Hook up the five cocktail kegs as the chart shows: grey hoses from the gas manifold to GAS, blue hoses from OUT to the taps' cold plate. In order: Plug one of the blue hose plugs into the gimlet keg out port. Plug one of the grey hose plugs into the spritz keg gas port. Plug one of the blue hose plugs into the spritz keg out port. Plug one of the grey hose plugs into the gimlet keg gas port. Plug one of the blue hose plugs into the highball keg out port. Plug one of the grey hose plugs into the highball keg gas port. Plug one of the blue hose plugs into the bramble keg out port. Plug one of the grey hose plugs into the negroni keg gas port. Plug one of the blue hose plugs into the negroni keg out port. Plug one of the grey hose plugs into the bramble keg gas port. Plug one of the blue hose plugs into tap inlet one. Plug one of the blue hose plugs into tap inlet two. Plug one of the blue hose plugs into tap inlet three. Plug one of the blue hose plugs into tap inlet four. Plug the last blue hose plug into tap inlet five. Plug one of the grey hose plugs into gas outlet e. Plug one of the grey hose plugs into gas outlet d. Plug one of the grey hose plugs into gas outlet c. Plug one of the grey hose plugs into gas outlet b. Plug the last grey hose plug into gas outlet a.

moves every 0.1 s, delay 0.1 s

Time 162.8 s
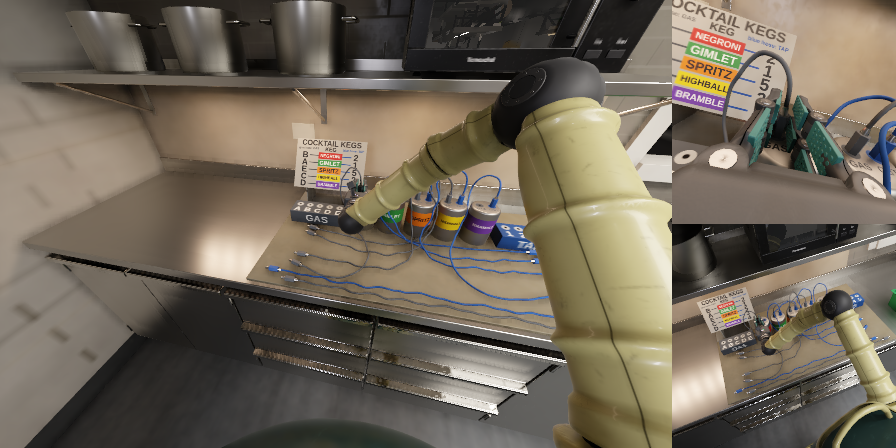C537 R524603449520499598598500480018e574516338

hold
R500497500
hold
hold
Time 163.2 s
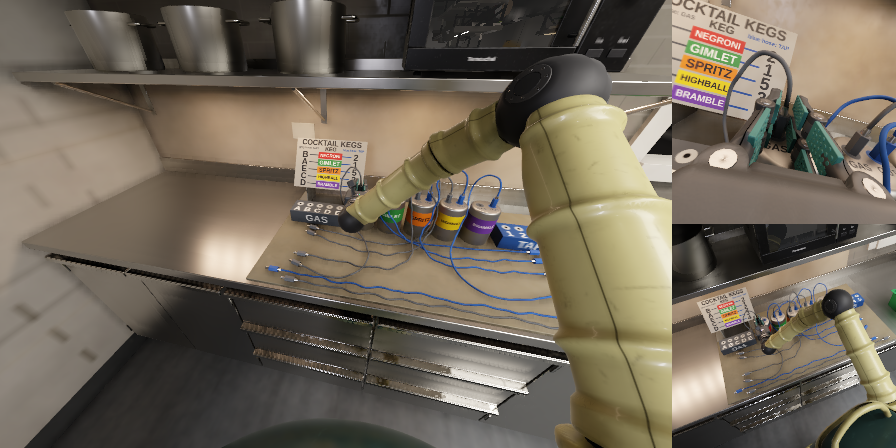C537 R524603449520500598598500480018e574515337

R500498500500500500511
R501498500
R500498500
R500501499
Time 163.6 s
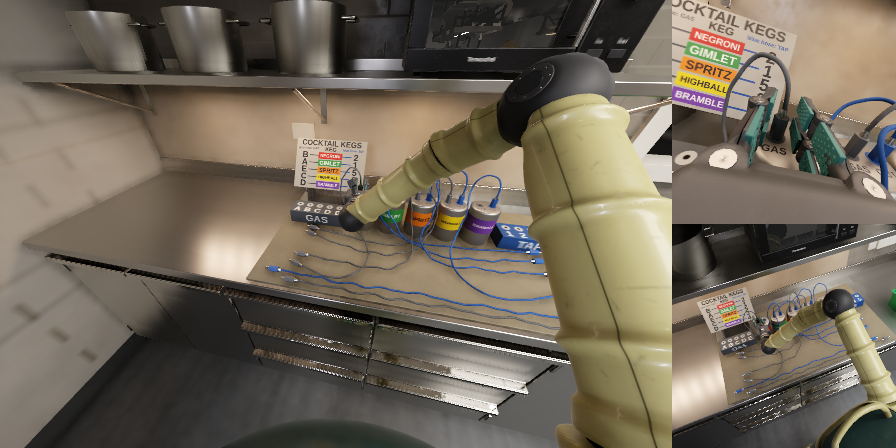C537 R525602450520500598598500480029e574515337

R498499493
R495493482499499501500e501486491
R492485471495497502500e508475483
R491479463490495505500e519466473
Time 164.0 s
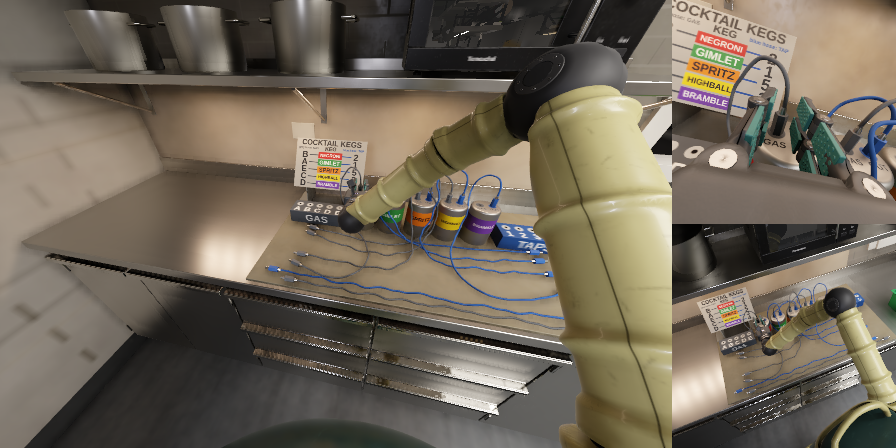C537 R523599442517503598598501482029e576509333

R491479462486494507500e526464468
R491481464484493507500e527466466
R490485468483494507500
R489489470482495508500
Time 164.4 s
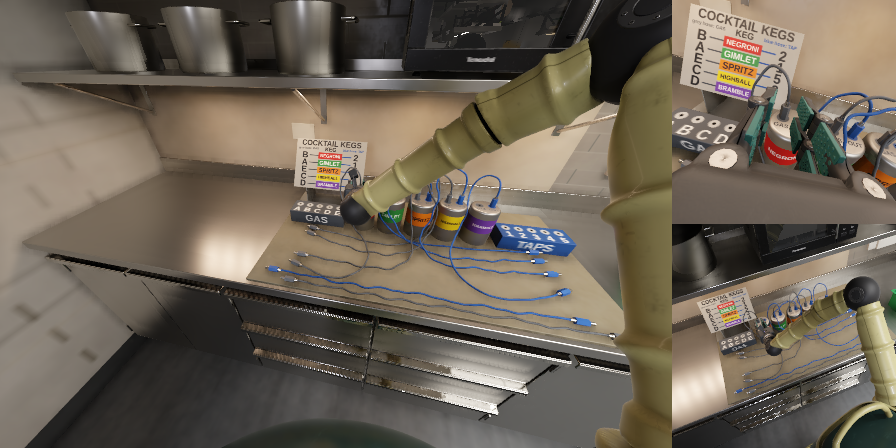C537 R519591427508526596599508490029e586495320

R488493471481497508500
R488497471481498507500
R487501472481500507500e497479478
R485503474481502507500
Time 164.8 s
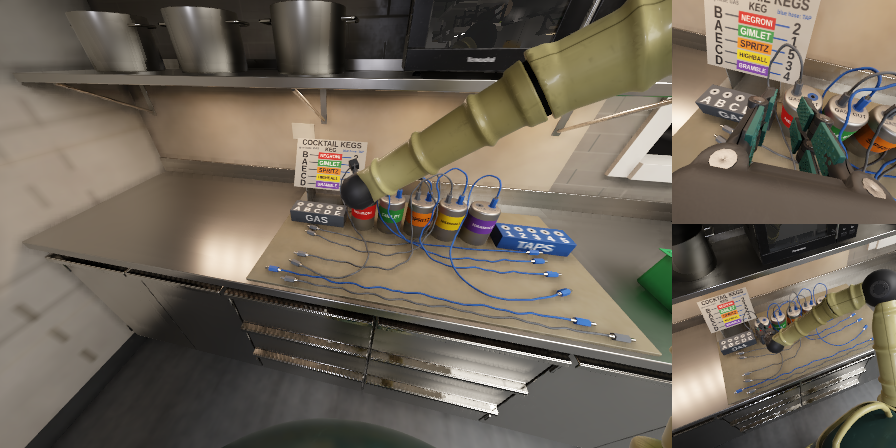C537 R515590415501551586598516489029e590486310

R483505476481503506500
R482506479481505506500
R481507481482508507507
R479507483483509507500
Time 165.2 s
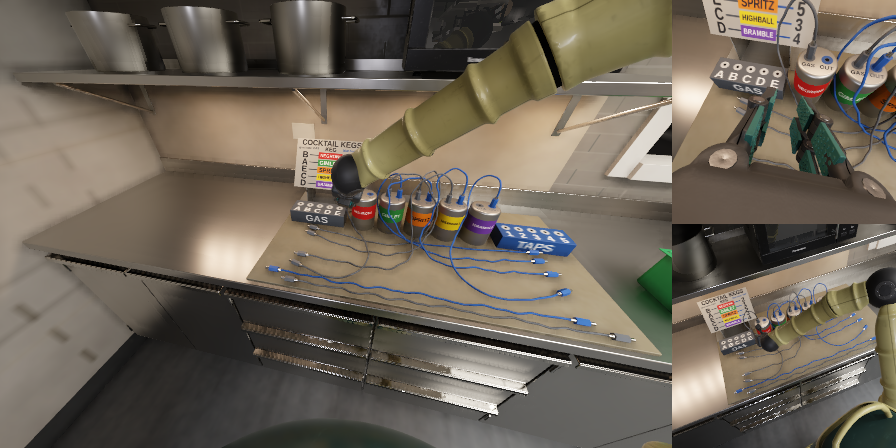C537 R507592405501572570595521476034e584481306

R477507486485510506500
R478507488486512505500
R477506490487514505500
R477506491488515505500
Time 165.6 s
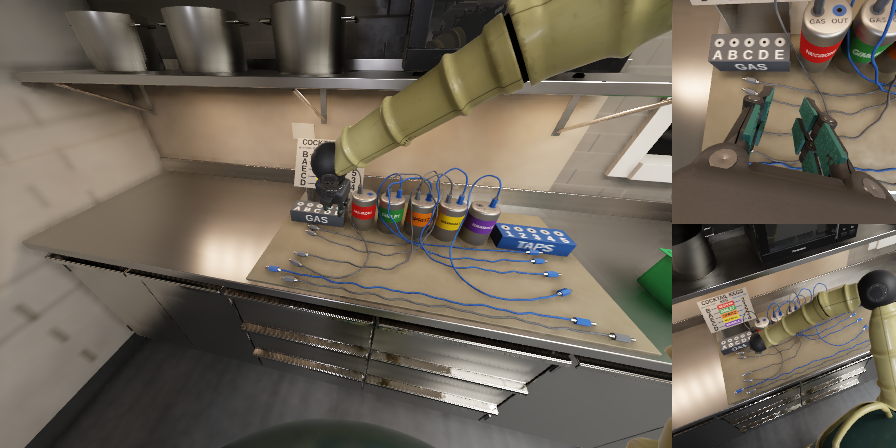C537 R498595400506585553587522456036e579484310

R478506492489515506500
R477507492490515506500
R478507493491516505500
R477508493491517505500
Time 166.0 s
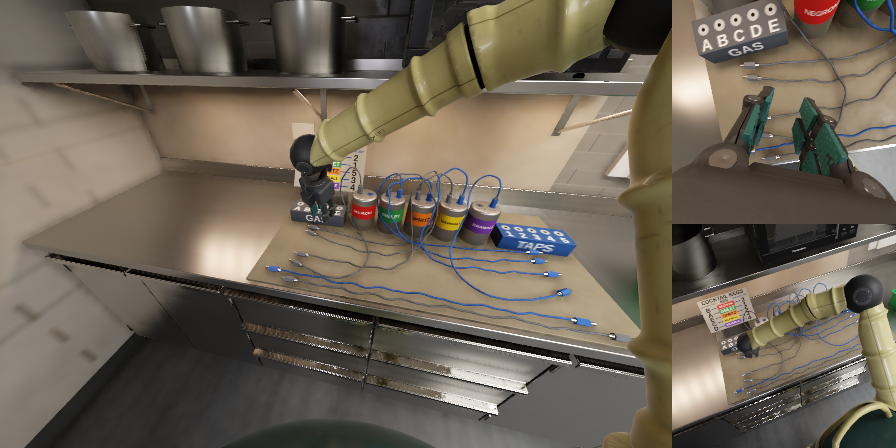C537 R488598396509592538572520434036e571488316

R477508493492517505500
R477509493493517505500
R477510493494518505500
R476511492494518504500
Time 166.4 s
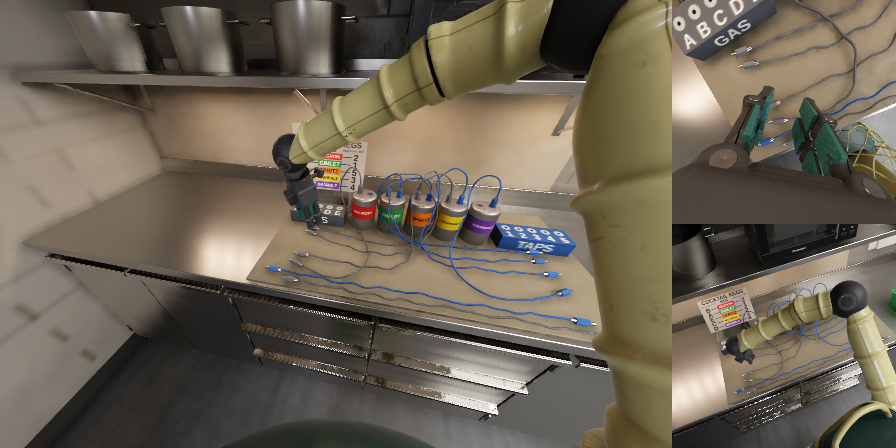C537 R478602393510596525551516415036e562491321

R476513492494518504500
R476515490495518505500
R476516490495518505500
R476518489495518505500
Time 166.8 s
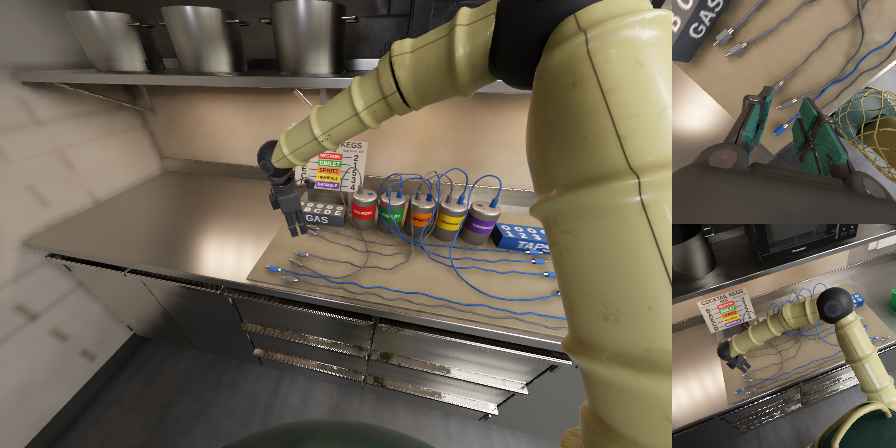C537 R468608389509599514525511404036e553495324

R475522488495517505500
R476526488496517505500
R477530488496517504500
R479534488496517504500
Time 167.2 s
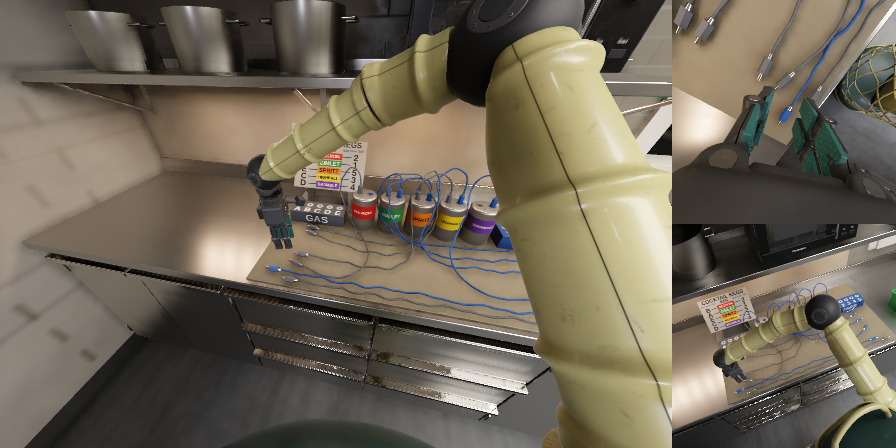C537 R458619384505600506499506400036e544501328

R483535490496514504500
R489532493497510503500
R495527496498507502500
R498520498499504502500
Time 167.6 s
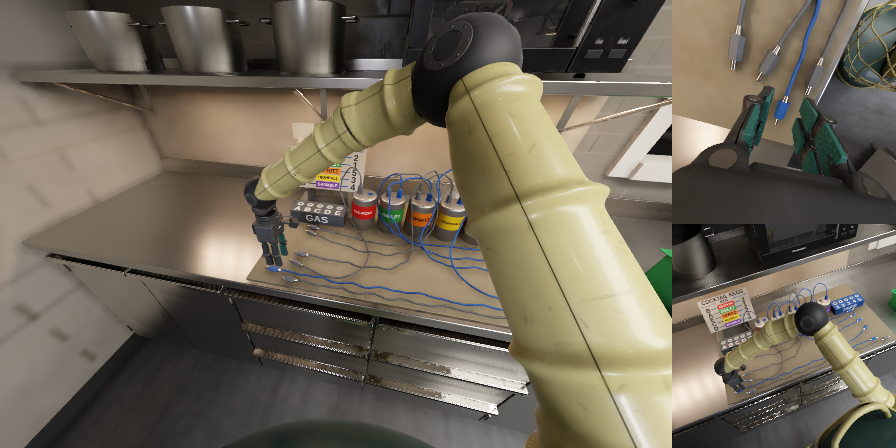C537 R452633380502600500482501402036e538508332

R499512499500502501500
R500505499
hold
hold
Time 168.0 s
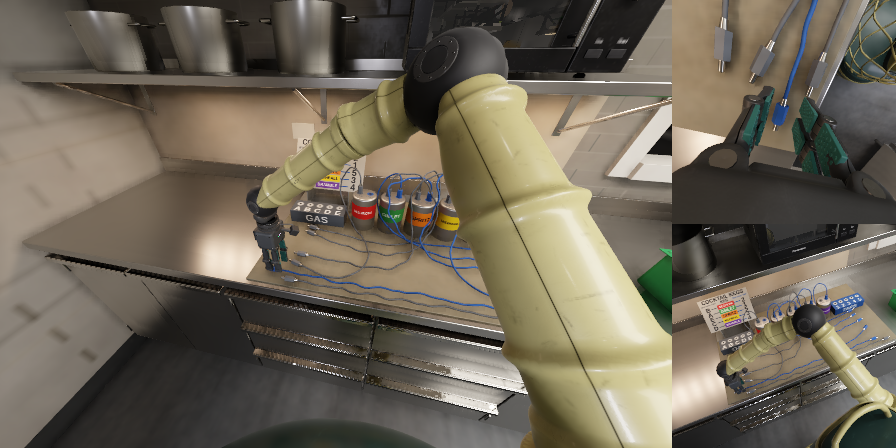C537 R452636380501600500480500402036e538509333

hold
R500507501500499500493
R499514501
R500516501500499500500
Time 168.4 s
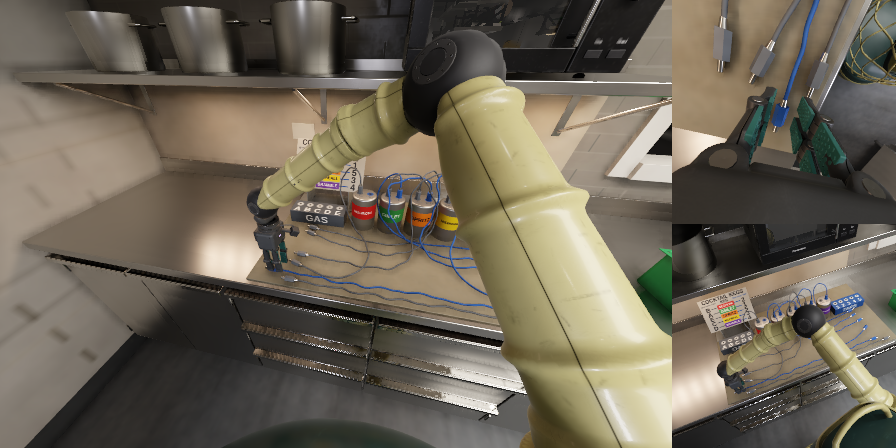C537 R452639380501600500481500402029e537511334

R500514500
R500510499
R500507499
hold
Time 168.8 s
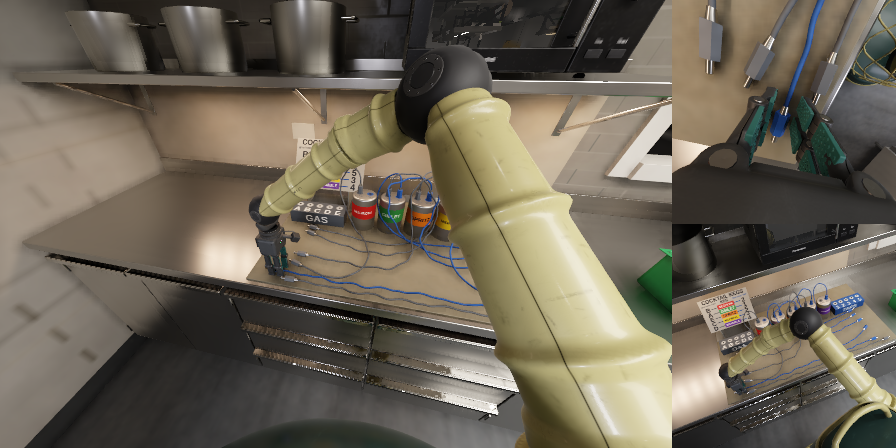C537 R452644380501600500481500402029e536513335

hold
R500500500500500500471
hold
hold
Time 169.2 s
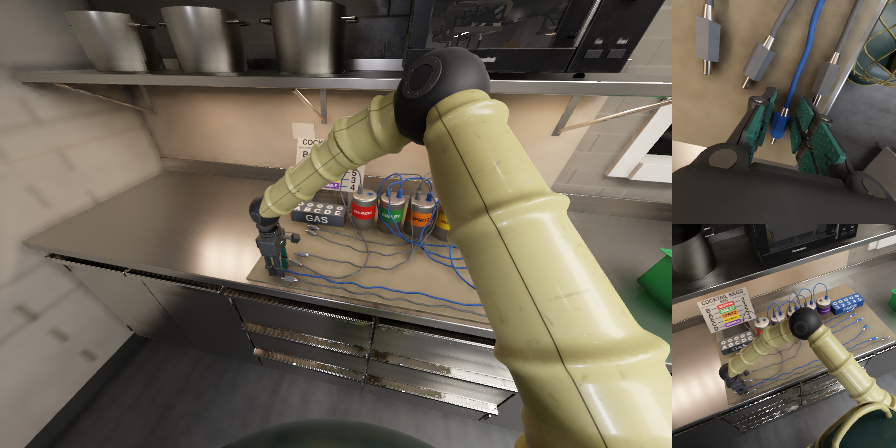C537 R452644380501600500481500402019e536514335

hold
hold
hold
R501487501501496499500
R503474501503492498500
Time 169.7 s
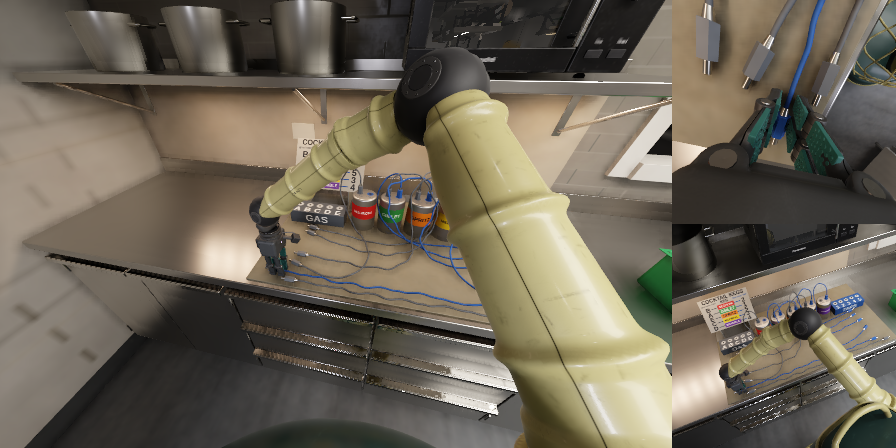C537 R452643380501600501484501401018e536512334

R508466502504489496500
R511464503505486494500
R515466507505484493500
R517470507505483493500
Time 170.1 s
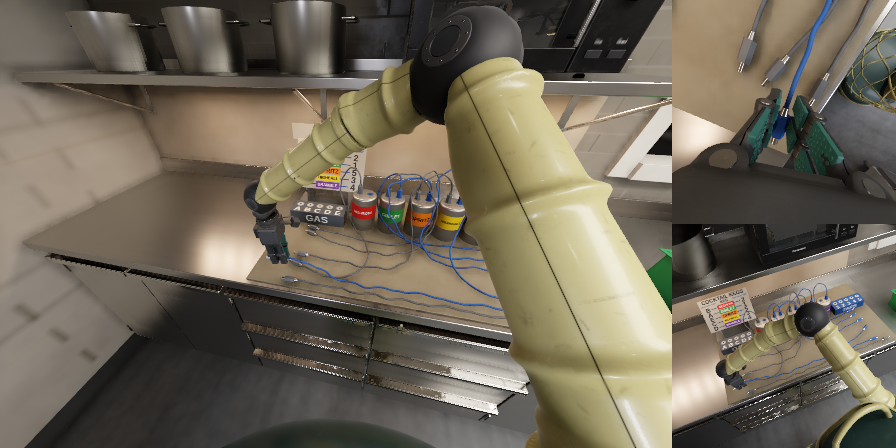C537 R457628382508599509504509400018e539503329

R518474506505483494500
R518476507506483494500
R519478507506483493500
R520480507505483493500
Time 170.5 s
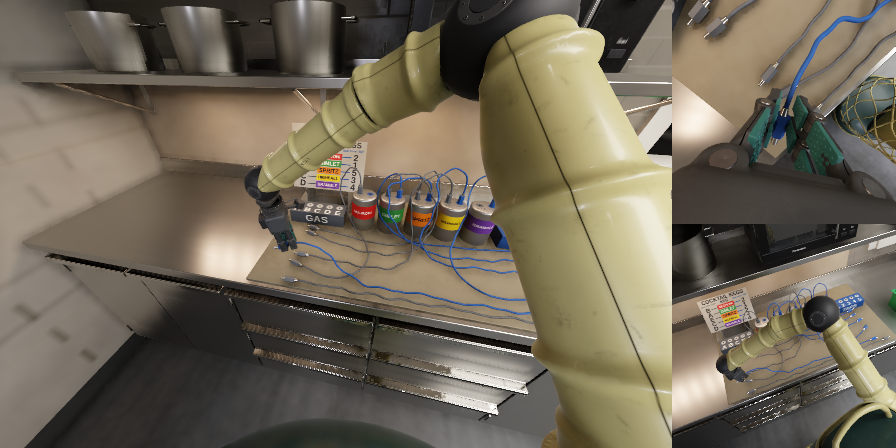C537 R465617385513597520530515406018e544496324

R520481508505483493500
R521482508506483494500
R521482508507483494500
R521483508507484494500
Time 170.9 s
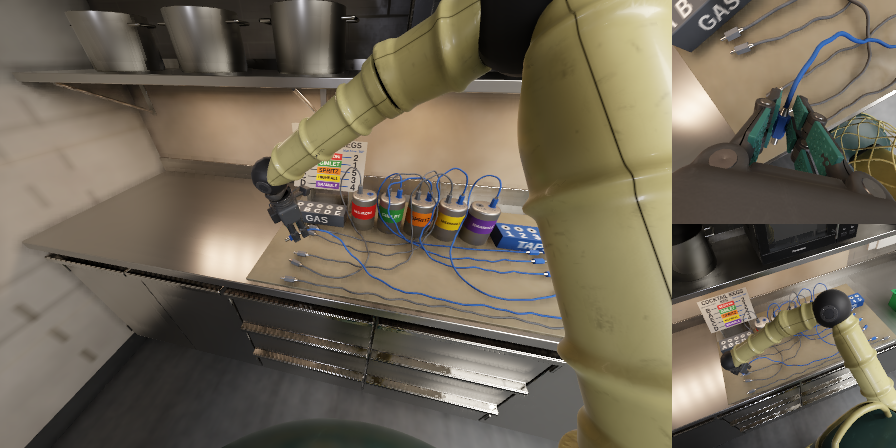C537 R474609389515594532554519418018e551489318

R521484508507484493500
R522484509507484493500
R523485508508484494500
R523484509509484494500
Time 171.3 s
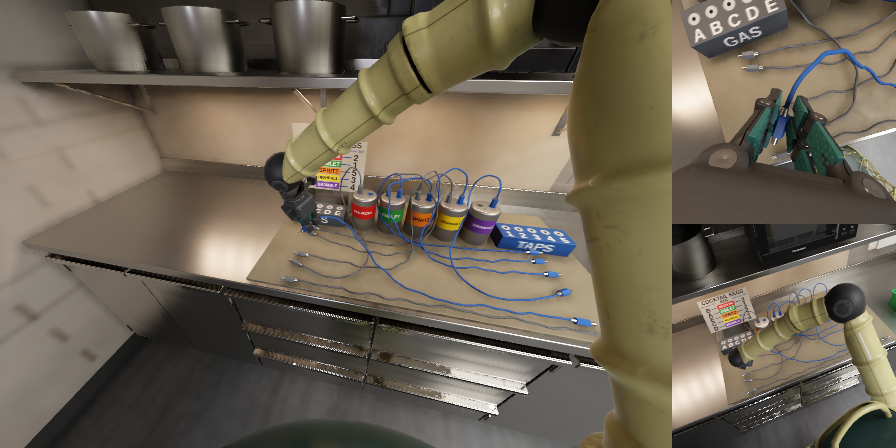C537 R483603393515588546574521436018e558483312

R523485508510485494500
R524485509510486494500
R525486510511487493500
R526486510513488493500
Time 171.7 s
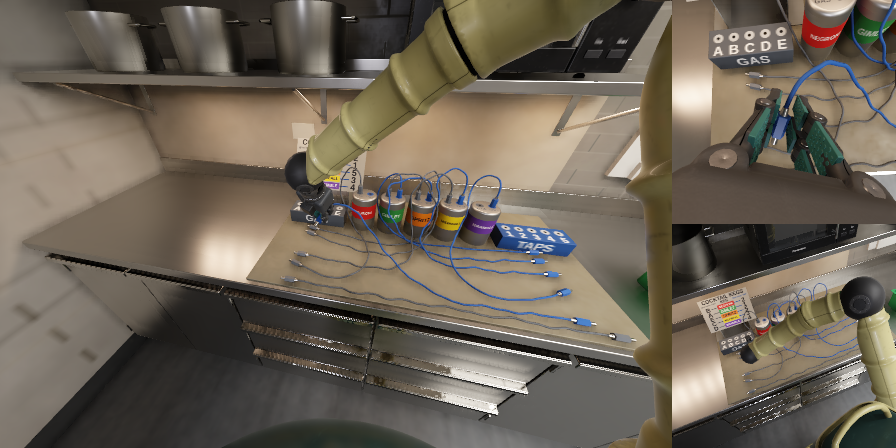C537 R494596397511579561588521457018e563477305

R526486511514489493500
R526486511515490493500
R526487512515492493500
R527488513516493493500
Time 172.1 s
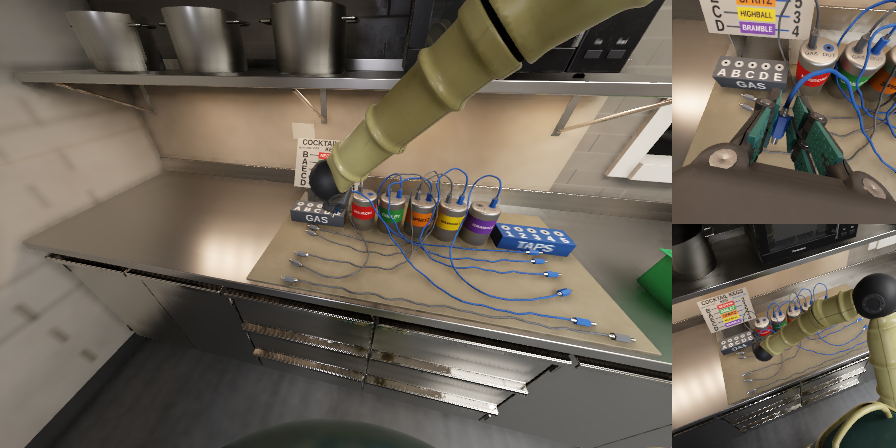C537 R505590402508563578595519475018e566473298

R527489515517495492500
R526490517518496492500e512506507
R525492519518498492500e509509512
R525494522518500492500e506513516
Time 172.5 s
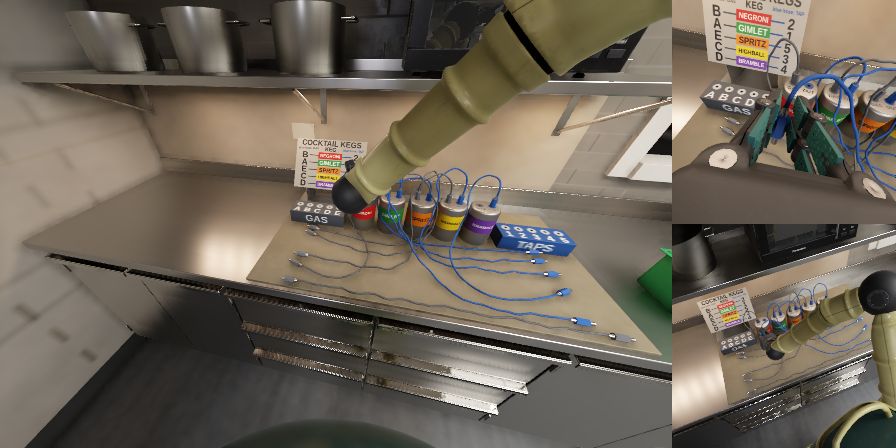C537 R516586410508540591598513486018e572475301

R525497526518501492500e500516521
R524499531517502492500e494519526
R522503538517504492500e489524532
R521508544516505492500e485531536
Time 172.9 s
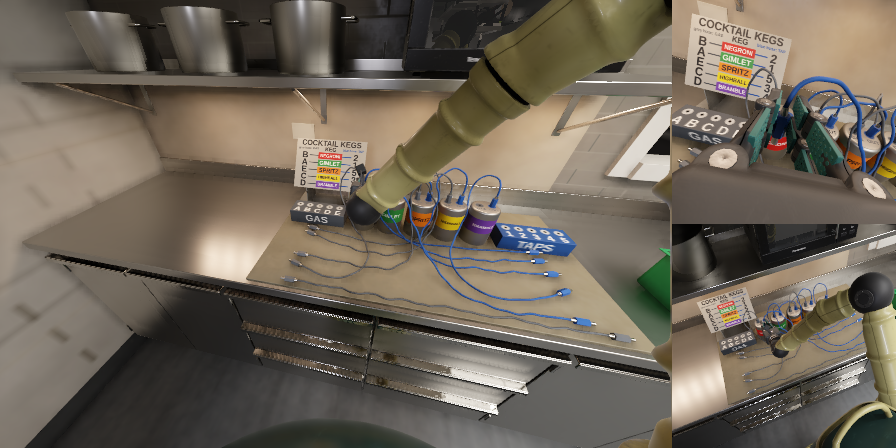C537 R527585423514515598599505485018e570483311

R517514545512504494500e486533536
R514517542508503496500e489531532
R509516534505502497500
R506515527503502498500
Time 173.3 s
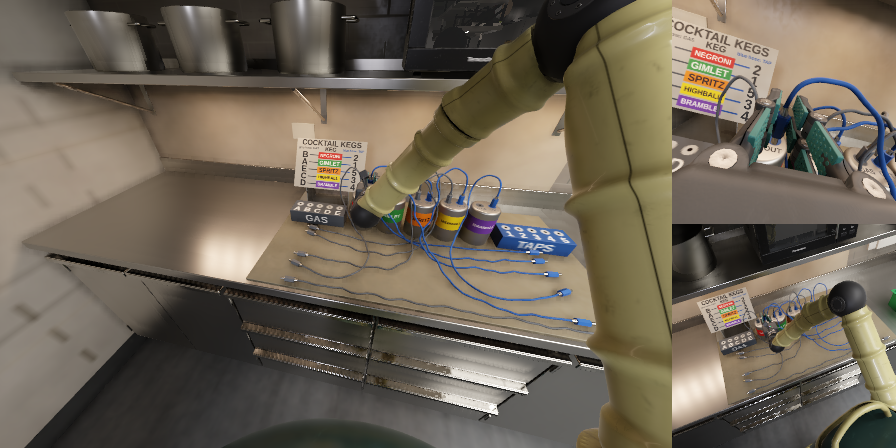C537 R533591440518501598598501482018e566496324

R504512519
R502510513
R501504506
hold
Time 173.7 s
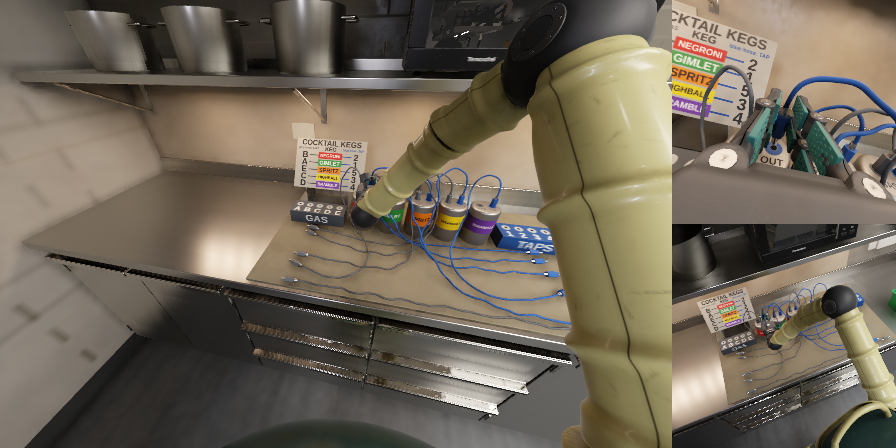C537 R534595447520500598598500480018e565501329

hold
R500500500
hold
hold
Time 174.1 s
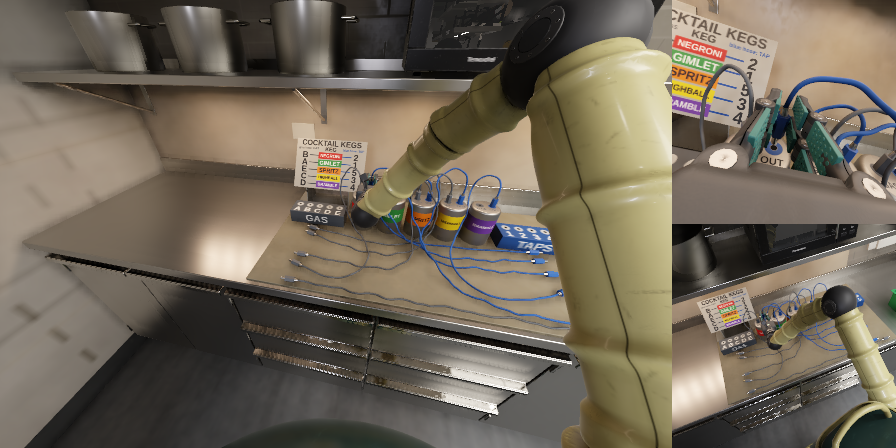C537 R534595447520500598598500480018e566501329

R501501501
R502502501
R502504501
R501505501
